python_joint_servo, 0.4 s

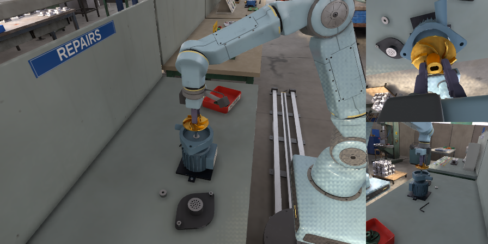R joints 14 22 31 94 -34 79 -3, 540 79 224, 0 1 -100, 2 -100 -1, 25. Torso joints 413. Camera 388 629 648, 26 -75 -61, -96 -29 -6
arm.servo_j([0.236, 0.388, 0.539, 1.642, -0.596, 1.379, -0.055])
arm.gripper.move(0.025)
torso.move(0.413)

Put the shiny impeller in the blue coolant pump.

arm.servo_j([0.228, 0.394, 0.536, 1.654, -0.592, 1.359, -0.026])
arm.gripper.move(0.012)
